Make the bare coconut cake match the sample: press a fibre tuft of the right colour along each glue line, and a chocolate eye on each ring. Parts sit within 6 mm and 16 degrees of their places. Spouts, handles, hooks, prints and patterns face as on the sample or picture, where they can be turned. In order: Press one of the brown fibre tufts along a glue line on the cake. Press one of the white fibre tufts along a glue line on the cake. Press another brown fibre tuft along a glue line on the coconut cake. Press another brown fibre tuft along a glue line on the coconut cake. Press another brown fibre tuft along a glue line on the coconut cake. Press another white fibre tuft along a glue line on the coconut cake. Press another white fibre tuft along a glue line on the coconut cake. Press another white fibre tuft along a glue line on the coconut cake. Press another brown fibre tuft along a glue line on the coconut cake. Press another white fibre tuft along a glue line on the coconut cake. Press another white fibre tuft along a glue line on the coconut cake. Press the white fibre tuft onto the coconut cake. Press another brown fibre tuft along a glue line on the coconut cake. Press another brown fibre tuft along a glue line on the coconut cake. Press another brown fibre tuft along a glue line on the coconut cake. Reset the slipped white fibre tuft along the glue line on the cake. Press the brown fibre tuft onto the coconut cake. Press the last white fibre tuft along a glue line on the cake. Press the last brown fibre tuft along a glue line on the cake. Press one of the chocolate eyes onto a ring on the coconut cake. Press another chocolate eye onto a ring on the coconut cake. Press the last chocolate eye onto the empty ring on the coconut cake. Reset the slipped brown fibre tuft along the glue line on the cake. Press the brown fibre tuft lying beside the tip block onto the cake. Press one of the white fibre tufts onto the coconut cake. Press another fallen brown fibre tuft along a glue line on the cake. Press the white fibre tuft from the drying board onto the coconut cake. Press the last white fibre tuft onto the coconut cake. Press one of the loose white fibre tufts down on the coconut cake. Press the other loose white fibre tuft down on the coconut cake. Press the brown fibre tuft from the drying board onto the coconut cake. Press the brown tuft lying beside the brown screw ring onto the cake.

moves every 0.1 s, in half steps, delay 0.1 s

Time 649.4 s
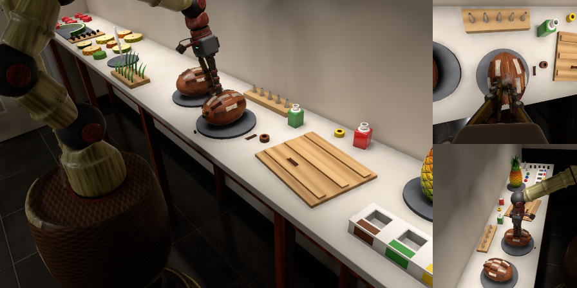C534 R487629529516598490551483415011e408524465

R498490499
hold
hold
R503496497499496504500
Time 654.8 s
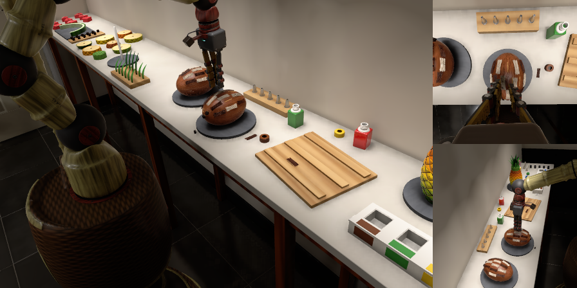C534 R490622525499600509559508420018e408522461

R519502466526498517500
R516508469525500517500
R515514475523500514500
R509516482518500511500
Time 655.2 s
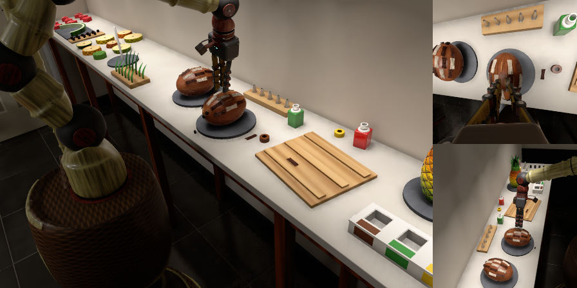C534 R494624519487595528558531424018e412523460

R503514488511500507500
R499508496505500503500
R499504498
hold
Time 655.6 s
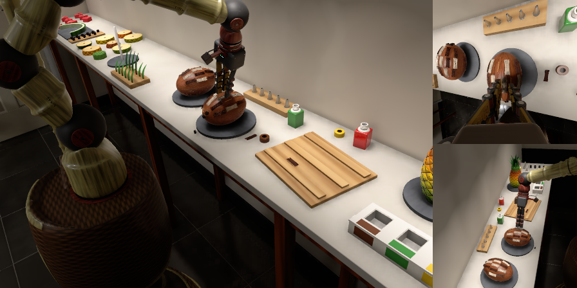C534 R494627518483593534556537426018e414524460

R499498498500500500500
hold
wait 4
R499502502501504496500
R498508506503506495500
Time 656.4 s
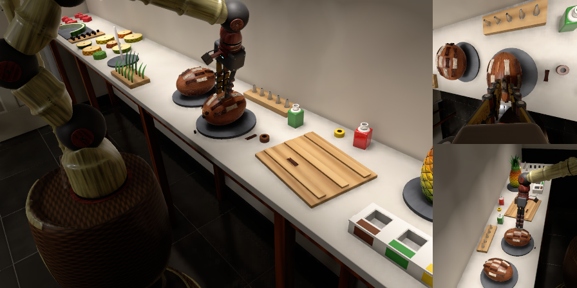C534 R494628518485593534556536425018e414525460

R497510505503504497500
R498508501
R499504502
R500502500
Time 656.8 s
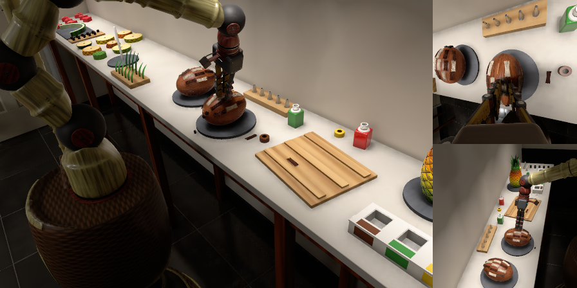C534 R494630520487593535555536425018e413525460

R498500499
hold
hold
hold
hold
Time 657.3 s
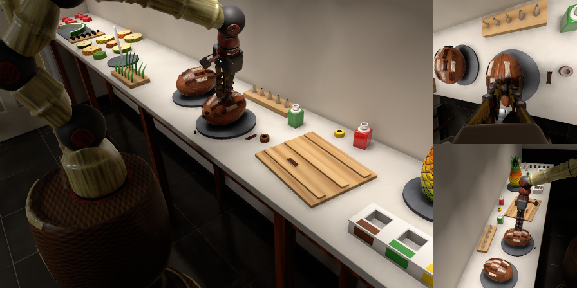C534 R494630520487593535555536425018e413525460

R499498498
hold
R499498498
hold
hold
hold
R499498498
hold
hold
hold
R499498498500500500491
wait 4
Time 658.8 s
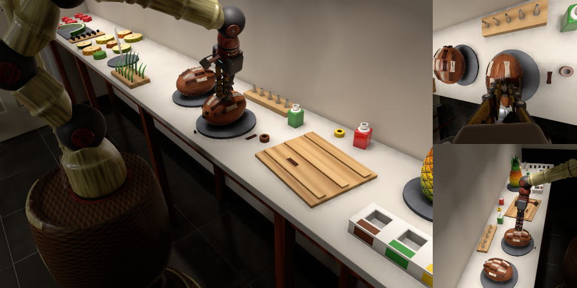C534 R494631520487593535555536425017e413525460

hold
hold
hold
R501496498500500500497
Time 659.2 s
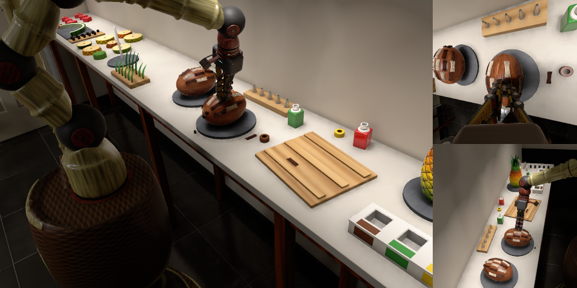C534 R494631520487593535555536425011e413525460

R501492496
R499490496
R500488494
R500488494
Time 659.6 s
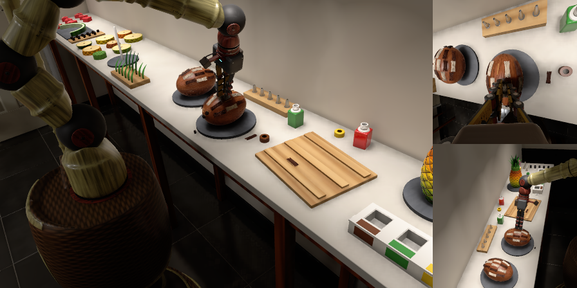C534 R494629520487593535555536425011e413525460

hold
hold
hold
R499496504492500498500
R501494511486500496500
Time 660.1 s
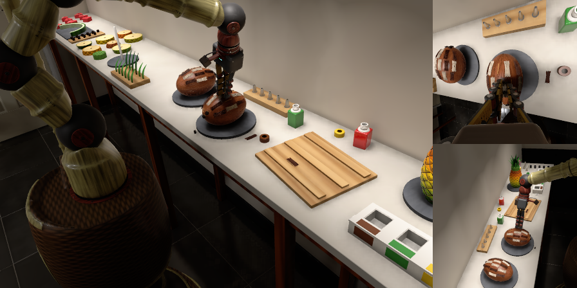C534 R494629519487593534555536424011e413525460

R500492515485498496500
R501492513484498498500
R500492506
R500496500498500499500
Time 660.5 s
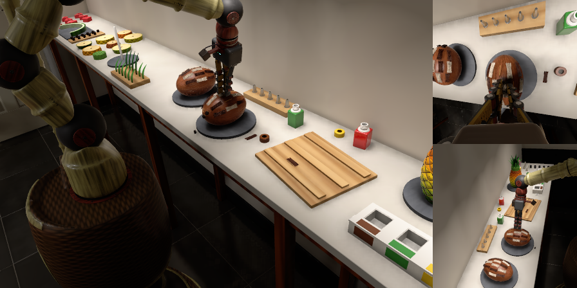C534 R495628523489597523556525421011e415524463

R499496496
hold
hold
hold
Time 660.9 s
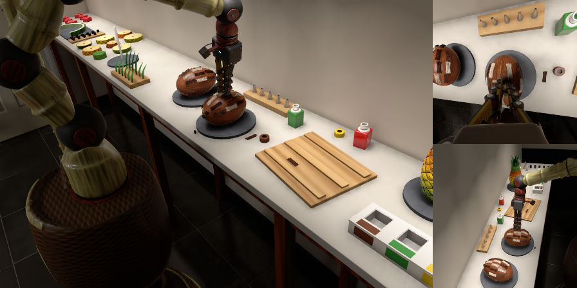C534 R495628523489597523556525421011e414524463

R498502499
R496506501
R494508500
R496506499
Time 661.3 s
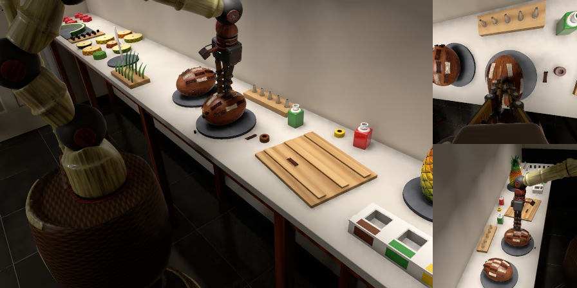C534 R494629523489597523556525421011e415524463

hold
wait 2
R499498498
R499500498
hold
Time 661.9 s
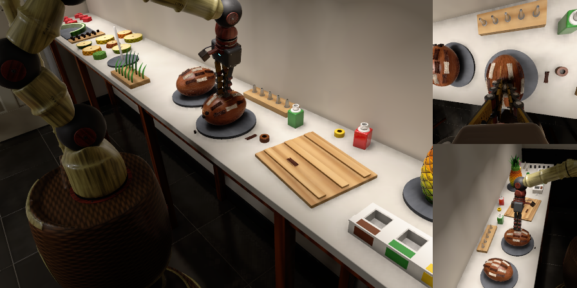C534 R494630523489597523556525421011e415524463

hold
hold
hold
hold
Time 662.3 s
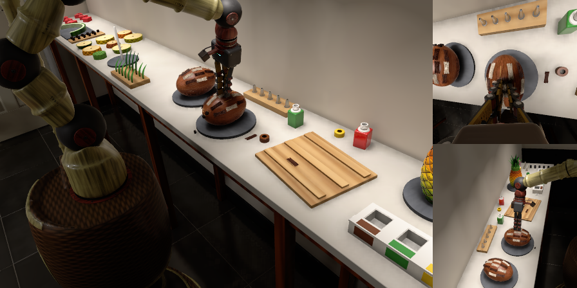C534 R494630523489597523556525421011e415524463

hold
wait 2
R499500498498498499507
hold
R498498499500500500500
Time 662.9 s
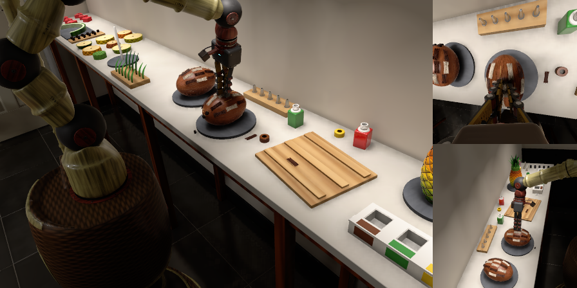C534 R494630523489597522557524422011e415524463

hold
hold
hold
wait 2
R496484491499500498500
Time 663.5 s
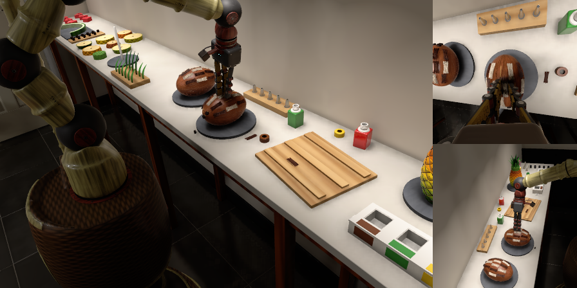C534 R494630523489597522557525421018e415524463

R491472487497500497500
R485472500495500497500
R481486516495500497500
R488500515
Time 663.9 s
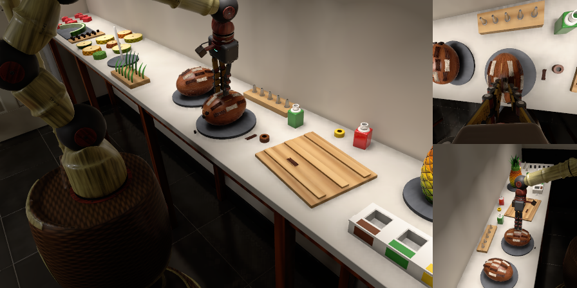C534 R492626523491598519557521421018e411523462

R495508505
R500508500
R501504498
R499500498
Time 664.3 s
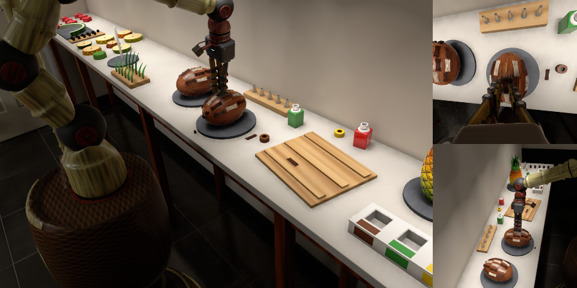C534 R491628525491598518557520421018e412523463

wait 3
R499500498
R499502498
hold
hold
